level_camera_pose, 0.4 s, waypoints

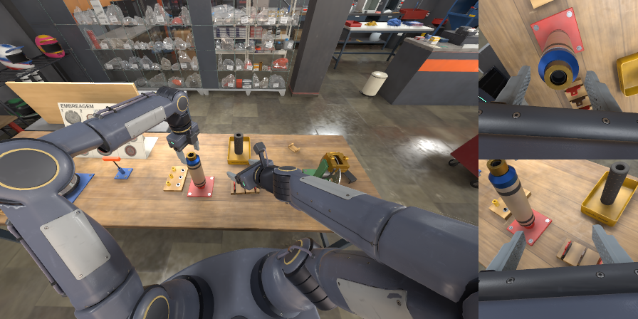R 7 451 353, -49 57 66, 80 0 60, 86. L -192 457 429, 0 100 0, 45 0 89, 70. Base. Head -12 49. Camera 1499, 0 75 66, 100 0 0
R502613338451557566580500560086 L452614357500600500545500589070 B500500500 E500500

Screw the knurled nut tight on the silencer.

R502613338450556566580500560086 L448602356499600508538493592070
